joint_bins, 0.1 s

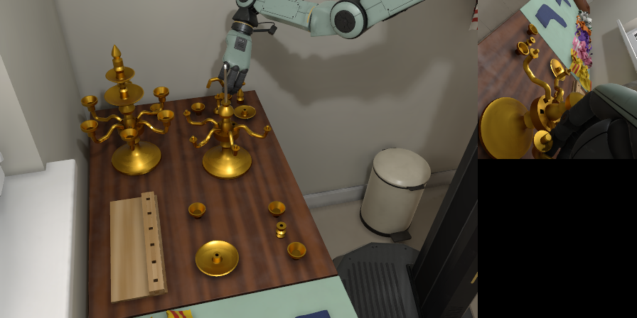R joints 37 41 46 41 -97 -136, 643 -252 205, 36 2 -93, -5 100 0, 6, tips 19 43 148, 31 68 150, 8 69 150, -13 52 67. Torso joints 832. Base. Camera 553 948 1009, 4 -74 -68, -100 -5 0

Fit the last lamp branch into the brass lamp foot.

126 134 116 120 124 117 0 128 128 128 128 128 128 128 128 128 128 128 128 128 128 128 128
